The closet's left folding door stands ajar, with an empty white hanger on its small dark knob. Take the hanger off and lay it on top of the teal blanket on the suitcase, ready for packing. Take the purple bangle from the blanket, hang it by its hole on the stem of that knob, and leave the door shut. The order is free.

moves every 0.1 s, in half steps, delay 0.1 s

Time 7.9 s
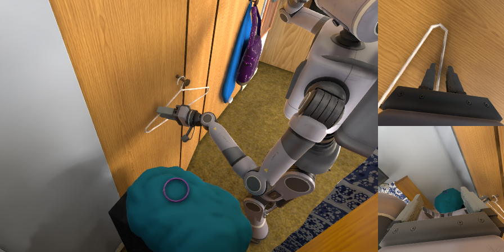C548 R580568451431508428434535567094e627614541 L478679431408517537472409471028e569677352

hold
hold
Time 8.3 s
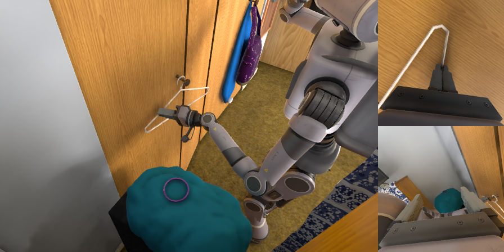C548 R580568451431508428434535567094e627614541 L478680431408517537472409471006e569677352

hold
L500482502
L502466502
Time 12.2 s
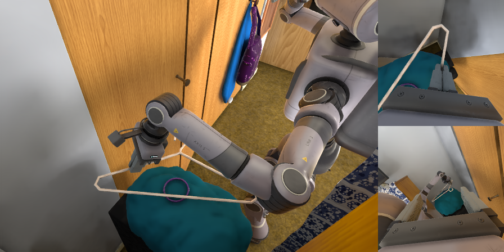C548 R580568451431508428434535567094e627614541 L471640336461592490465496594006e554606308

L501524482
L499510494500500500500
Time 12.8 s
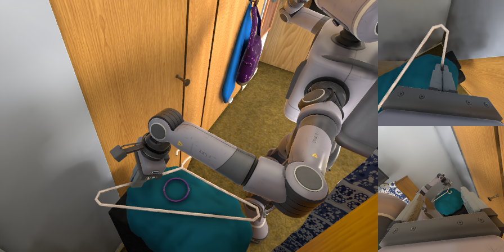C548 R580568451431508428434535567094e627614541 L472645330461591487466500594006e557603306

L501510506
L503522509
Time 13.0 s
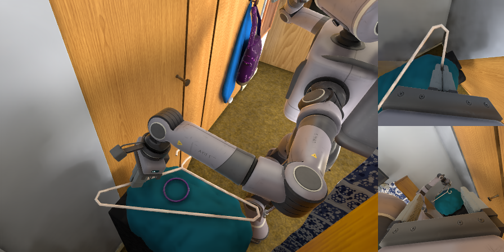C548 R580568451431508428434535567094e627614541 L472645330462591486466500594006e557603306

L503526507
L502520502500500500513
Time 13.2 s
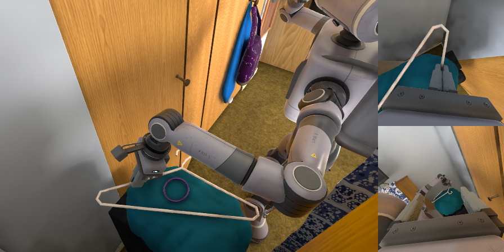C548 R580568451431508428434535567094e627614541 L472647331461591486466500594006e557603306

L502510500
hold
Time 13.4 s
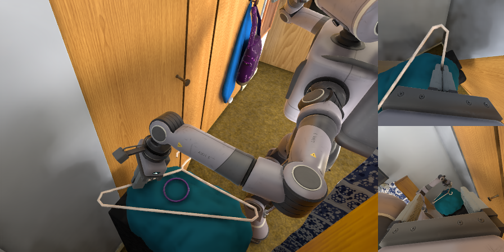C548 R580568451431508428434535567094e627614541 L472649331461591486466500594006e557603306

L500502500
hold
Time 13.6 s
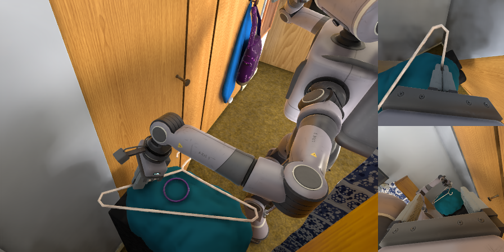C548 R580568451431508428434535567094e627614541 L472649331461591486466500594008e558603306

hold
hold
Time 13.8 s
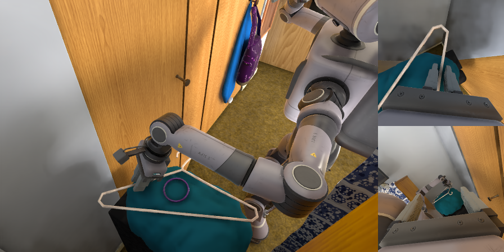C548 R580568451431508428434535567094e627614541 L472649331461591486466500594019e557603306

hold
L500484500
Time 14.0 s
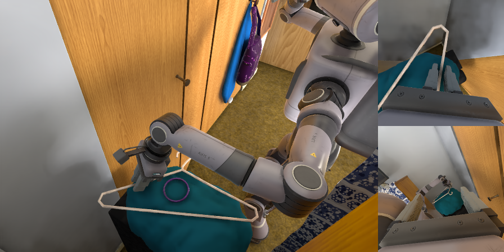C548 R580568451431508428434535567094e627614541 L472649331461591486466500594019e557603306

L500466500500496500540
L502452498500484500540
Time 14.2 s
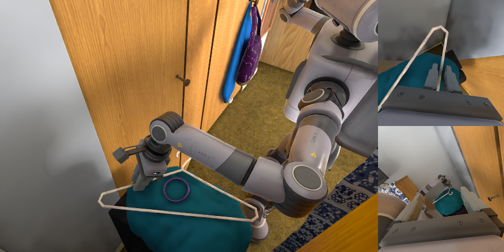C548 R580568451431508428434535567094e627614541 L472647331461591486466500594019e557603306

L507450497500474498540
L517464495502466500540
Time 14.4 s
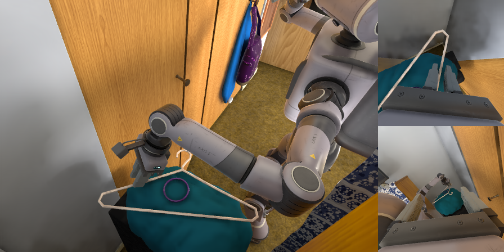C548 R580568451431508428434535567094e627614541 L473642331463591483460500592020e556604307

L530482491500464500540
L536494490500464500527
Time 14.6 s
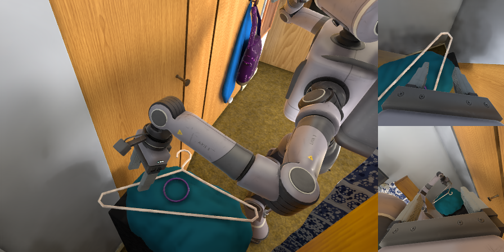C548 R580568451431508428434535567094e627614541 L475639331465592480448499586072e555605307

L538498492500464498500
L540500493500462498500
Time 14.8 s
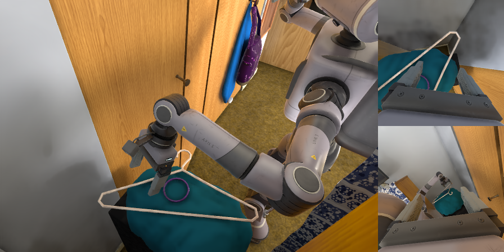C548 R580568451431508428434535567094e627614541 L479638330468592476438499578086e556604307

L540498491500462498500
L540498491500464498500
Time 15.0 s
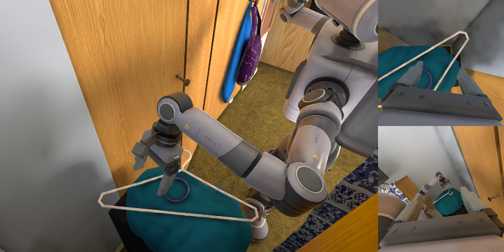C548 R580568451431508428434535567094e627614541 L482638329472592473430500571086e557603306

L540498491500464498500
L540500493502464500500
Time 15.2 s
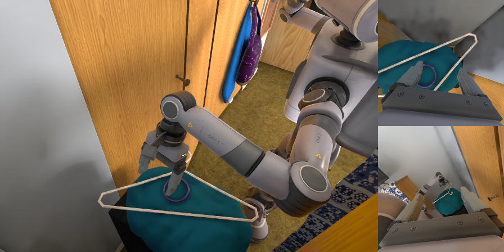C548 R580568451431508428434535567094e627614541 L487638328477592469419500559086e558602306

L540498493502464500500
L538496492500464498500
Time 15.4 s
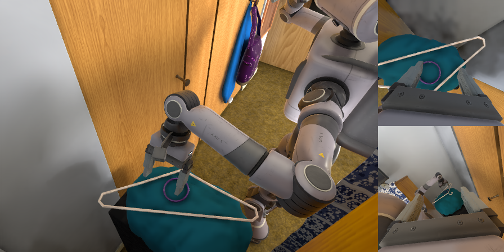C548 R580568451431508428434535567094e627614541 L491638327481592466412499548086e560600305

L536498494500468498500
L527500497500474498500
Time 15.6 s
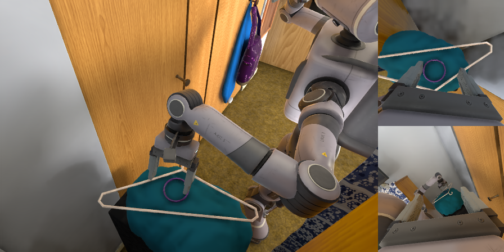C548 R580568451431508428434535567094e627614541 L495638326486592465407500536086e561599305

L519498497500482500500
L508500499
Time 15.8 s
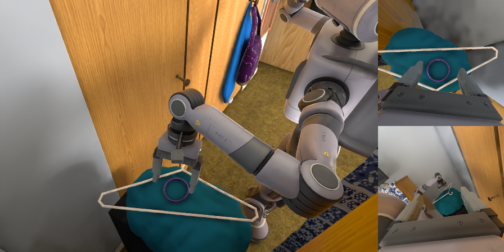C548 R580568451431508428434535567094e627614541 L498638326490593464404500528086e561599304

hold
hold
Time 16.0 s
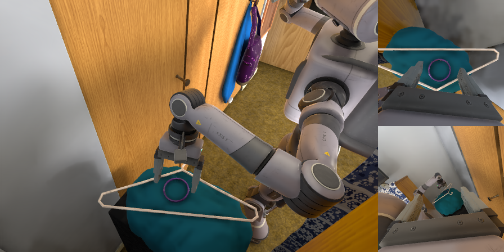C548 R580568451431508428434535567094e627614541 L499638326490593463403500526086e562598304

L500500500
L500502500
L498514500
L498530500
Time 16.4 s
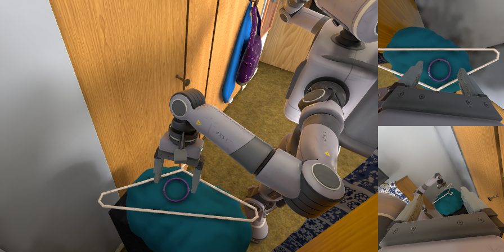C548 R580568451431508428434535567094e627614541 L499638326490593463403500526086e562598304

L498538500
L498538500
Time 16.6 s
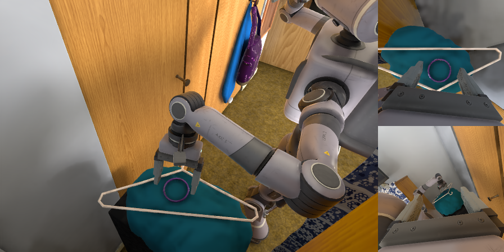C548 R580568451431508428434535567094e627614541 L499641326490593463403500526086e562598304

L498532502
L500526500
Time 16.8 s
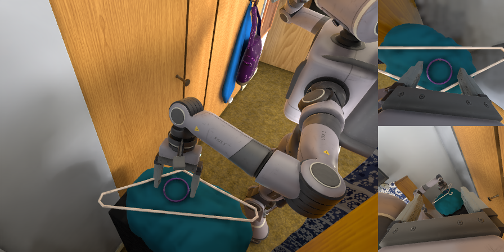C548 R580568451431508428434535567094e627614541 L498645326490593463403500526086e562598304

L500516500
hold
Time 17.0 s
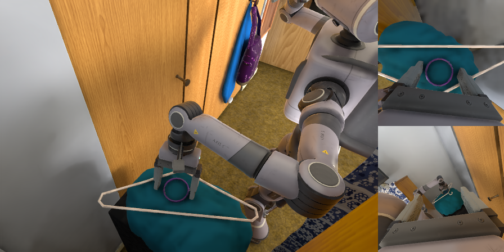C548 R580568451431508428434535567094e627614541 L498648326490593463403500526086e562598304

L500506500500500498500
L500506500500500498479
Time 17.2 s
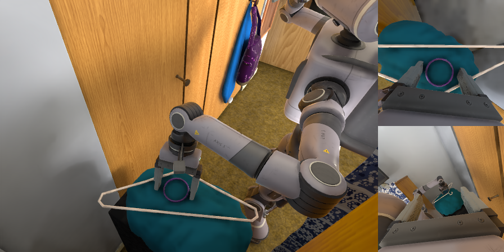C548 R581568451431507428434535567094e627614541 L498648326489592463403499526086e562597304

hold
hold
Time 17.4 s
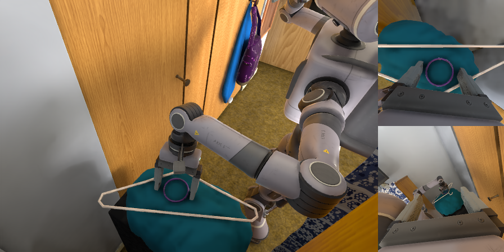C548 R580568451431507428434535567094e627614541 L498648326489593464403499526086e562597304

hold
L500500500500500498494
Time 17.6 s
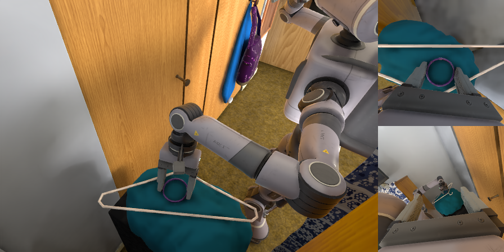C548 R580568451431508428434535567094e627614541 L498648326490593464403499526068e562597304

hold
hold
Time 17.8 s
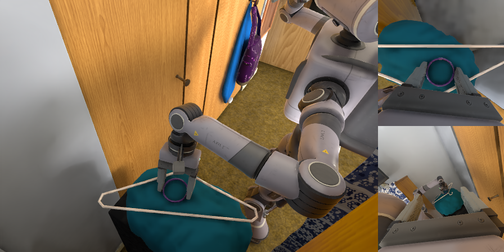C548 R580568451431508428434535567094e627614541 L498648326490593464403500526068e562598304

hold
L500480500500500500490
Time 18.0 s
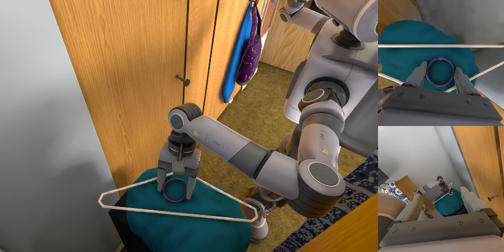C548 R580568451431508428434535567094e627614541 L498648326490593464403500526068e562598304

L500458502e498508500
L500432514501500506500e491514503
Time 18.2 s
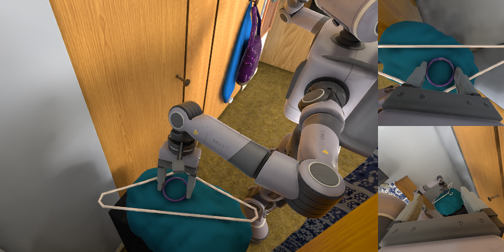C548 R580568451431508428434535567094e627614541 L498646326490593464403500526068e562598304

L500418535504500511500
L500434569508498522500
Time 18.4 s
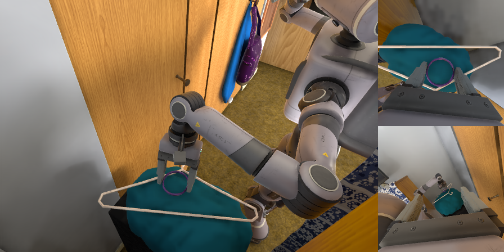C548 R580568451431508428434535567094e627614541 L498638328488593465404497526068e561599304

L501464598513498531500
L502484614516498535500
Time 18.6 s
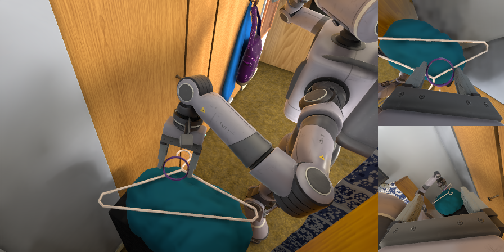C548 R580568451431508428434535567094e627614541 L498632336480593468404488525068e559602305

L504492618518500538500
L504500618518498538500
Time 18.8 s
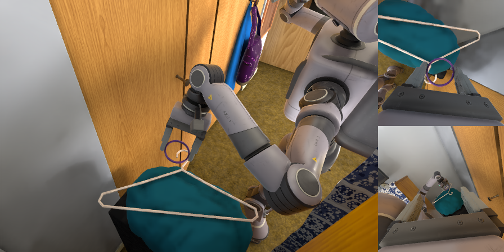C548 R580568451431508428434535567094e627614541 L499631345471591472406478524068e556605307

L504504618518498536500
L506508617516500535500
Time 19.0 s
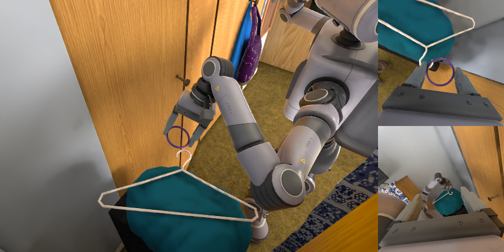C548 R580568451431508428434535567094e627614541 L499630361456587478411460521068e551609310

L508510617516500535500e443538561
L512512616518500536500e448518564
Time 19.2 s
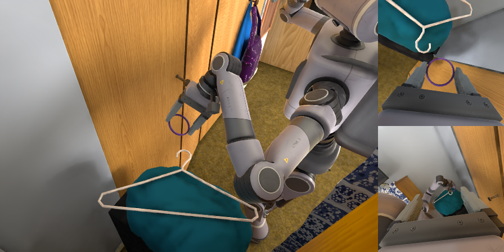C548 R580568451431508428434535567094e627614541 L500631373445582483417448518068e544616317

L512514614518500536500e449508568
L517520613518500536500e449506572
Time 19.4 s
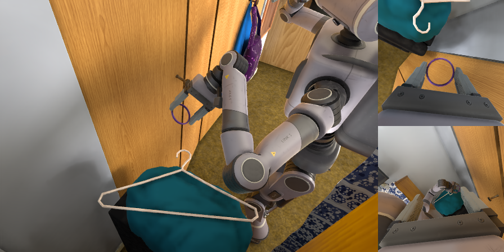C548 R580568451431508428434535567094e628614541 L501633385435575487424437514068e538618323

L519520611518502536500e452496579
L524524604520504536500e459490582
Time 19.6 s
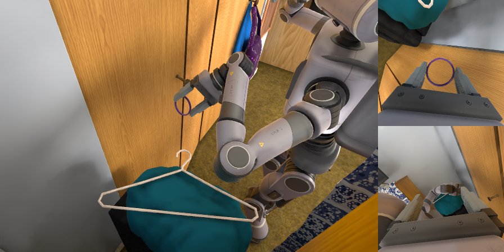C548 R580568451431508428434535567094e627614541 L502634394428569490431429511068e533619331

L527528598520506534500e463486581
L527530590521510530500e472492578
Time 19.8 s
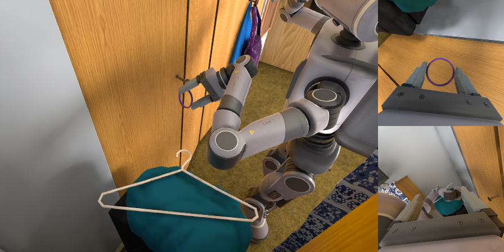C548 R580568451431508428434535567094e627614541 L505637408417556497444417505068e528618340

L527530580521512528500e479500571
L525532567521516528500e488514555
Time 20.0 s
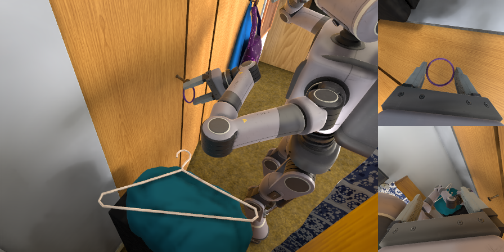C548 R580568451431508428434535567094e627614541 L508640417412547504453412501068e525617349

L522532559522520526500
L517530552522522524500
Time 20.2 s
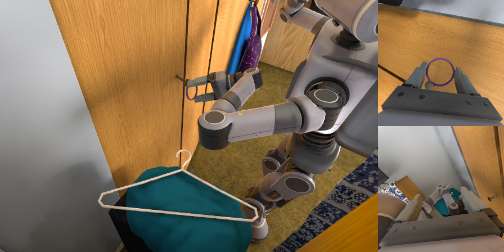C548 R580568451431508428434535567094e627614541 L510643424408536513463407496068e524618355

L512528547524522523500
L504526545522522522500
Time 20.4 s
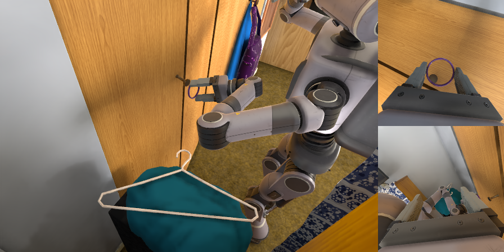C548 R580568451431508428434535567094e627614541 L512647429406527522471405491068e524621358

L497524542521522520500
L487516540514518515500
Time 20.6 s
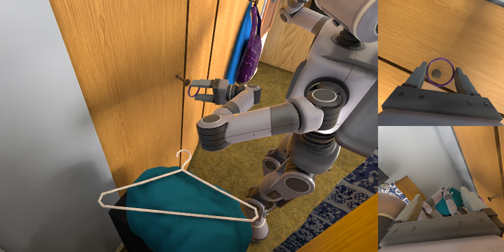C548 R580568451431508428434535567094e627614541 L512649434407517531478404486068e524624358

L480510533508510510500
L484502522
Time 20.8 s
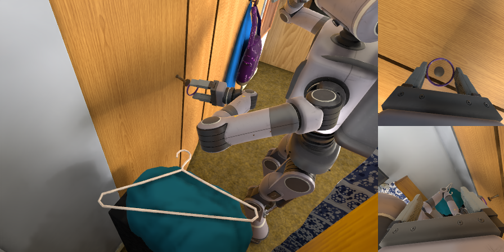C548 R580568451431508428434535567094e627614541 L510651438408511537481403483068e524626358

hold
hold
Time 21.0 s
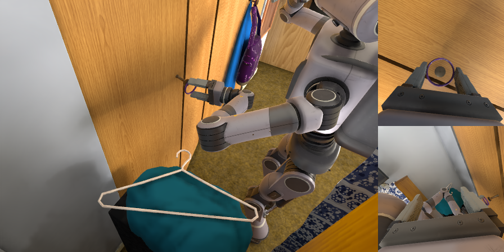C548 R580568451431508428434535567094e627614541 L509651440408510538482403481068e524626359

hold
L500500500
L498500502
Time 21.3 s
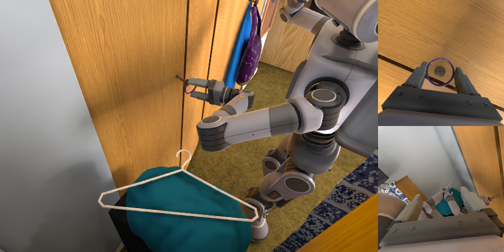C548 R580568451431508428434535567094e627614541 L509651440408510538482403482068e524626359

L490500512
L479500525e495492515
